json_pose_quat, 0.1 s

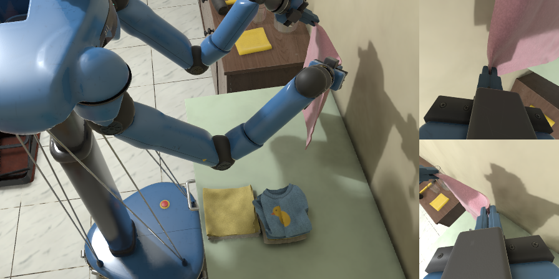R 689 -30 1251, 57 63 -53, 74 -68 0, 6. L 685 193 1250, 81 0 -59, -59 0 -81, 4. Base. Camera 255 -877 2172, 4 58 -81, 99 -13 -5
{"right": {"position": [0.689, -0.030, 1.251], "rotation": [0.197, -0.802, -0.352, -0.442], "gripper": 0.006}, "left": {"position": [0.685, 0.193, 1.250], "rotation": [0.321, -0.628, 0.632, -0.322], "gripper": 0.004}, "base": [0.000, 0.000, 0.000]}

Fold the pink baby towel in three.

{"right": {"gripper": 0.007}, "left": {"rotation": [0.322, -0.627, 0.631, -0.323], "gripper": 0.001}}
